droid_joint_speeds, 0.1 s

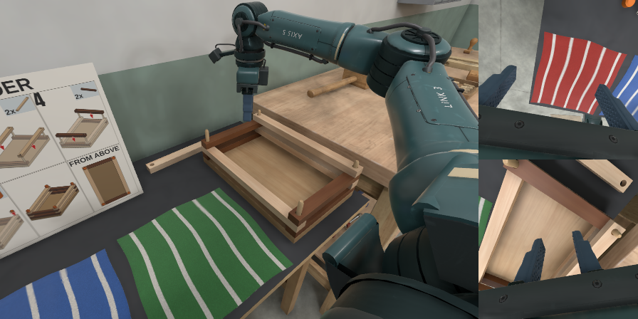R joints 110 57 -104 72 -80 96 -31, 518 -424 145, 0 0 -100, 70 -71 0, 39. L joints 114 71 -92 84 96 -111 14, 437 465 211, 0 0 -100, 0 -100 0, 110. Torso joints 283. Base. Head -39 38. Camera 97 -54 424, 61 -50 -61, -63 -78 0

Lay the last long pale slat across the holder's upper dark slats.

[-0.14, -0.41, 0.06, -0.44, 0.04, 0.01, -0.65, 0.64, 0.00, -0.01, 0.00, -0.02, 0.00, 0.00, -0.01, 0.00, -0.001, 0.000, 0.000, 0.00, 0.00, 0.00]
